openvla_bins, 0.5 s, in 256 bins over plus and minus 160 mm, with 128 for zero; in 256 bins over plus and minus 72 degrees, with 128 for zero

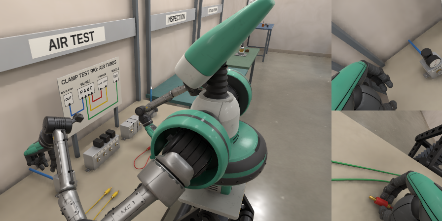R -46 200 1385, -1 90 44, 79 28 -55, 11, tips 16 37 122, 23 63 124, 6 62 123, -10 40 64, -21 39 58. L -401 191 839, -1 90 44, 91 19 -37, 24, tips 15 -27 124, 24 -66 125, 6 -66 125, -10 -41 66, -21 -39 60. Base. Camera 798, 1 -90 -44

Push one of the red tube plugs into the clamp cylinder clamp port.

125 96 118 128 110 119 0 127 127 129 129 128 128 129 126 129 128 128 125 128 128 126 128 128 128 128 128 128 65 128 128 128 128 128 128 128 128 128 128 128 128 128 128 128 128 128 128
